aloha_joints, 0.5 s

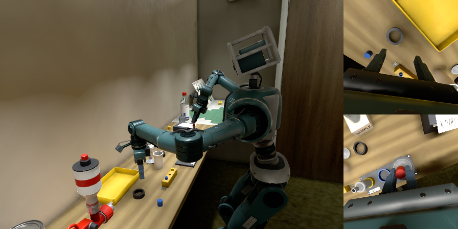R joints 117 47 -105 140 84 -86 106, 358 -171 191, 38 -11 -92, -26 -97 0, 21. L joints 86 59 -88 93 -92 89 -118, 485 334 104, 0 0 -100, 47 -88 0, 66. Torso joints 397. Base. Camera 66 1090 606, 32 -91 -28, -95 -32 -5
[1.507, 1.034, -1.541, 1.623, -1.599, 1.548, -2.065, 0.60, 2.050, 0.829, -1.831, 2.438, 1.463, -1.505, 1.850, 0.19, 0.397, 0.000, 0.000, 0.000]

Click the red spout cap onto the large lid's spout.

[1.412, 1.042, -1.568, 1.526, -1.648, 1.437, -2.131, 0.60, 2.051, 0.831, -1.830, 2.437, 1.464, -1.506, 1.848, 0.09, 0.397, 0.000, 0.000, 0.000]
